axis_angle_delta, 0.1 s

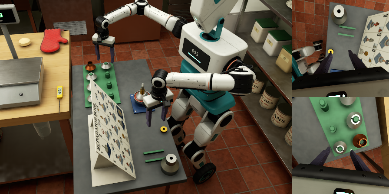R 446 -469 955, 0 0 -100, 66 -75 0, 84. L 482 161 1021, 0 0 -100, 100 -5 0, 68. Base. Camera 967 785 1953, -40 -59 -70, -85 53 4

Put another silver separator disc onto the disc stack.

right position: 0.0 0.1 -0.6
left position: 0.0 0.0 0.0
base: 0.0 0.0 0.0
